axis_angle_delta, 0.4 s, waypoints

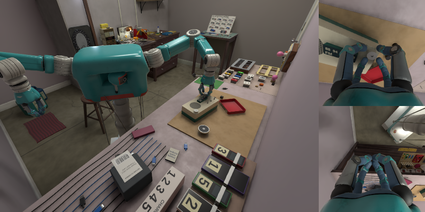R 369 -318 177, 0 0 -100, 3 100 0, 5, tips 0 -9 124, 9 0 124, 0 9 123, -9 0 123. L 237 568 83, 0 0 -100, -99 -13 0, 33, tips 0 23 123, 24 0 123, 0 -23 123, -24 0 123. Base. Camera 984 138 598, -79 13 -60, 18 98 -2

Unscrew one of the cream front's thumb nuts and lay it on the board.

right position: 0.0 0.0 0.0; rotation: 0.75 -0.20 -0.63 0.3; gripper: 0.4; thumb: 0.0 0.0 0.0; index: 0.0 0.0 0.0; middle: 0.0 0.0 0.0; ring: 0.0 0.0 0.1
left position: 0.0 0.1 -0.4; rotation: 0.18 -0.30 0.94 0.3; gripper: 3.1; thumb: 0.0 -0.2 0.0; index: -0.2 0.0 0.1; middle: 0.0 0.2 0.0; ring: 0.2 0.0 0.0
base: 0.0 0.0 0.0
